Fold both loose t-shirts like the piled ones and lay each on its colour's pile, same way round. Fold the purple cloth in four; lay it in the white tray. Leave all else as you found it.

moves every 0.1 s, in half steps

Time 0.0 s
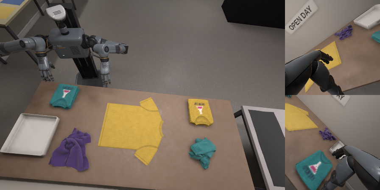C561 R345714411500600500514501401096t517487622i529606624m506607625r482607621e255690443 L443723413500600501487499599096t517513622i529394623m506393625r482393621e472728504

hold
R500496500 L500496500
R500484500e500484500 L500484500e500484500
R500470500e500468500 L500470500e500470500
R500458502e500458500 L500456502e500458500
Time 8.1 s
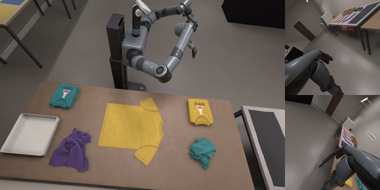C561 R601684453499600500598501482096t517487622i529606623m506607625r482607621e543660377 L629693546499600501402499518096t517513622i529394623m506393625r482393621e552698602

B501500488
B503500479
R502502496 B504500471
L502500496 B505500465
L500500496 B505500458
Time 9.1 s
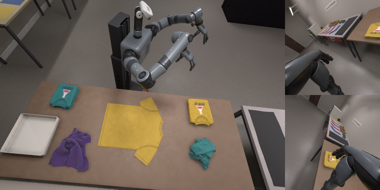C561 R593684423499600500591501458096t517487622i529606623m506607625r482607621e515660365 L644693506500600501410499543096t517513622i529394623m506393625r482393621e587698578

B511499425
B511499421
R498500498 B511499418
B511499416
B512499414
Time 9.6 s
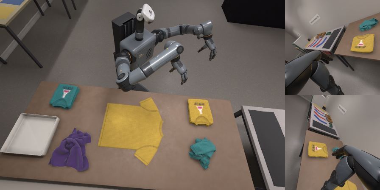C561 R574684391499600500573501432096t517487622i529606623m506607625r482607621e484660360 L648693454500600501428499569096t517513622i529394623m506393625r482393621e614698544

B512499414
L498500498 B512499414
B511499414
B511499414
B511499417
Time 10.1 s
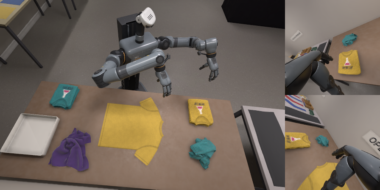C561 R545684367500600500548501412096t517487622i529606623m506607625r482607621e450660366 L636693404500600501453499588096t517513622i529394623m506393625r482393621e632698499

B512499420
B511499423
L502500500 B510499426
B509499431
B509499437
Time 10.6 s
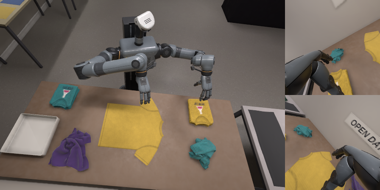C561 R515684354500600501521501402096t517487622i529606623m506607625r482607621e423660380 L612693364500600501479499598096t517513622i529394623m506393625r482393621e635698457

B508499442
B507499447
R502500502 L502500502 B507499454
B506500461
B504500468
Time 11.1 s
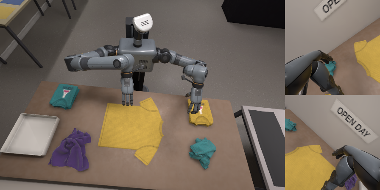C561 R493684350500600501502501400096t517487622i529606623m506607625r482607621e408660393 L590693342501600501498499600096t517513622i529394623m506393625r482393621e630698428

B503500474
R502498500 L502498502 B503500481
B502500488
R502500500 L502500500
hold
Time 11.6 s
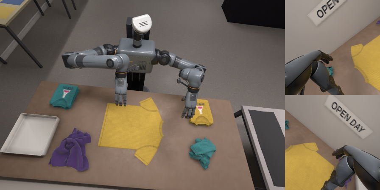C561 R485684350500600501496501400096t517487622i529606623m506607625r482607621e403660398 L582693335501600501505499600096t517513622i529394623m506393625r482393621e627698419

hold
hold
L500500500
hold
hold
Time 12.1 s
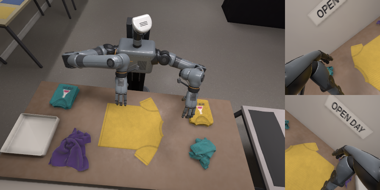C561 R486684350500600501496501400096t517487622i529606623m506607625r482607621e403660397 L582693335501600501505499600096t517513622i529394623m506393625r482393621e627698420

hold
hold
R502502502500500498500
R508504503503502492500
R517508508506504487500e498502500
R527512513509504479500e498502502
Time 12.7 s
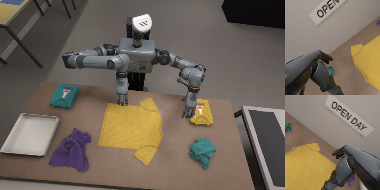C561 R489685352507600503494504400096t517487622i529606623m506607625r482607621e403661397 L582693335501600501504499600096t517513622i529394623m506393625r482393621e627698420

R534514518513506471500e494506503
R540516523518510464500e492510503
R547514526523514456500e492512503
R553512530528518451500e490514503
R558506537537522446500e490516503
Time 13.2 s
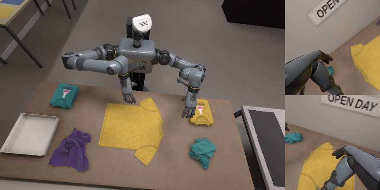C561 R503688359545587519488528405096t517487622i529606623m506607625r482607621e401663398 L583693335501600501504499600096t517513622i529394623m506393625r482393621e627698420

R562498539545528441500e487516505
R560490537554534438500e487516507
R559478533562540435500e485520506
R553468526572546434500e485522506
R547456516582550433500e485520508
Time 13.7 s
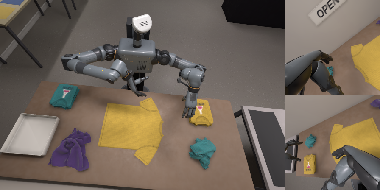C561 R520681368592530527490581442096t517487622i529606623m506607625r482607621e398668399 L582693335501600501505499600096t517513622i529394623m506393625r482393621e627698420

R538448498593554432500e483520510
R527442477605558430500e483524510
R512438453613562429500e485526508
R494440427620564425500e485528508
R477446401624564422500
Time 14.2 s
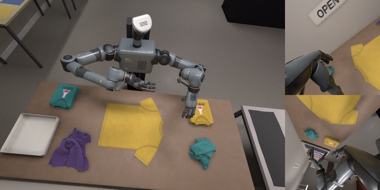C561 R524663354587466463545584529096t517487622i529606623m506607625r482607621e394673401 L583693336501600501505499600096t517513622i529394623m506393625r482393621e627698420

R456458378624564420500
R437472364618564419500
R420490356608564420500
R406508356598564421500
R393528363592566422500e501542492
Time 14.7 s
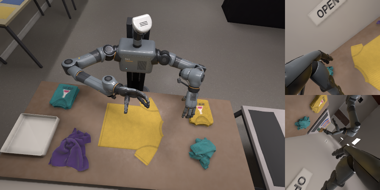C561 R501660315525498403596488525096t517487622i529606623m506607625r482607621e393681401 L582693336501600501505499600096t517513622i529394623m506393625r482393621e627698420

R386552376587566428500e501544492
R383572396580564433500
R387588418576562438500
R390600439573562442500e505536495
R402610460571560448500e507536493
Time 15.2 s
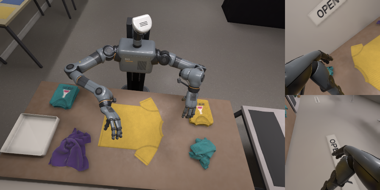C561 R470686293489563423565446446096t517487622i529606623m506607625r482607621e394691400 L582693336501600501504499600096t517513622i529394623m506393625r482393621e627698420

R414614480566556455500e507534495
R426610497561552461500e504530498
R438602511556548466500e506528497
R449594520551544474500e506524497
R459580525545538479500e504518498
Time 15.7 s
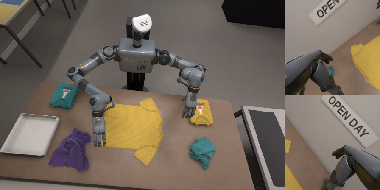C561 R454712296491594467519470407096t517487622i529606623m506607625r482607621e395699399 L582693336501600501505499600096t517513622i529394623m506393625r482393621e627698420

R468568529540532483500e504516498
R475556527534526486500e504516498
R481544524527522489500e504514498
R488530521521516494500
R492520513514510498500
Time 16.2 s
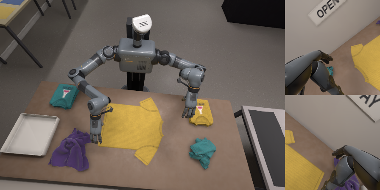C561 R448727304499600498493498400096t517487622i529606623m506607625r482607621e395703399 L582693335501600501505499600096t517513622i529394623m506393625r482393621e627698420

R497508506506504499500
R500502502
R500500502500500500500
hold
hold
R498500498t500502500i500499500m500499500r500499500 L488506484500504500500t500498501i500501501m500501500r500501500
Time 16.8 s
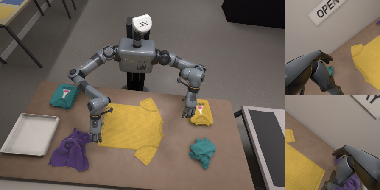C561 R448728305500600500492500400096t517487622i529606623m506607625r482607621e395703399 L582693336501600501505499600096t517513622i529394623m506393625r482393621e627698420

R498500496t500507502i500496501m500498500r500496500 L474514467500506500500t500493502i500504501m500502500r500504500
R499502492t500503501m500496500 L458522447500510500500t500499500i500501500m500501500
R497506490t500503501i500496501m500497500r500498500 L447530433500512502500t500490502i499507502m500507500r500505500
R495508491m500496500r500497500 L444534431498514502500t500499500i500503500m500502500r500502500
R495508491t500504500i500496500 L443538433498514502500t500497500i500504500m500505500r500504500
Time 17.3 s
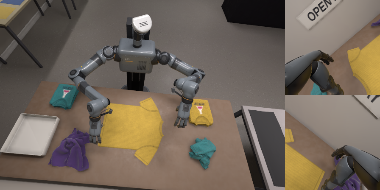C561 R447729303500600500492500400093t517493623i529601625m506603625r482603621e396703399 L571700321500600501514499599089t517505624i528401625m506398625r483399621e622698408

R497510494t500503501i500499500m500499500r500496500 L445540435498514500500t500497500i500501500m500501500
R497512494t500510502i500495501m500498501r500495500 L447542435498514500500t500490501i500504501m500503500r500505500
R497514492t500503500i500497500m500495500 L449544438498514502500t500498500i500503500m500504500
R497514492i500496500r500495500 L449548440498514502500t500496500i500503500m500502500r500505500
R497518492t500499498i500498499m500496499 L451550440498516502500t500487501i500507501m500505501
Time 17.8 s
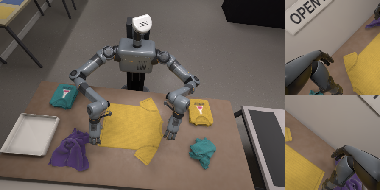C561 R446733300500600500492500400080t517499624i528595625m506597625r483595621e397705398 L556713303501600501528499596078t517499624i528405625m506402625r483406621e611703394

R497520492t500501499i500496500m500495500r500495500 L450552442498516502500t500498500i500502500m500504500r500504500
R497522492t500504500m500495500 L452552446498514502500i500502499m500505500r500503500
R497522494t500507500i500496500m500497500r500495500 L454554448498514502500t500503499i500500499m500504500r500505500
R497524494t500516500i499491500m500496500 L456556448498514500500i500503500m500505500
R497526494t500503500i500497500m500495500r500496500 L455558450498514500500t500497500m500501500r500504500
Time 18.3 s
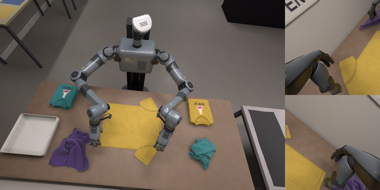C561 R445739298500600500492500400062t517510624i527586625m506591624r484589621e398707398 L543727289501600501541499591069t517495624i527410625m506410625r484412621e599708384

R497528492t500501500i500498500m500495500r500497500 L455560452500512502500t500488500i499508500m500504499r500503500
R497528492t500503500i500498500m500499500r500495500 L455560452500512502500t500497500i500503500m500504500r500504500
R499528492t500513499i499493500m500498500 L457562455498514502500t500498500i500503500m500505500
R497530494t500503500i500497500m500495500r500496500 L459564457498514502500t500499500i500504500m500505501r500505500
R497536494i500498500 L459566459498512500500m500505500
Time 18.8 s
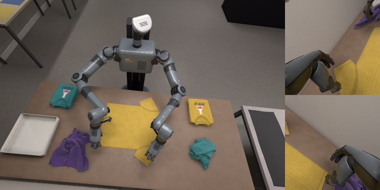C561 R444747296500600500492500400051t517515623i527582625m506584624r484583621e399710398 L532743277500600501552499585056t517489624i527417625m506416625r484417621e584711377

R497542494t500498500i500497500m500495500r500496500 L460568461498512500500t500497500i500504500m500505500r500504500
R497554492i500499500m500499500 L460574463498510502500t500501500i500501500m500501500
R497562492t500508500i500496500m500499500r500497500 L464576468500508502500t500494499i500504499m500502499r500503500
R498556496t500501500i500498500m500498500 L471564476500506500500t500499500i500502500m500503500
R500540498t500503500i500497500 L480548484498504500500t500496500i500503500m500502500
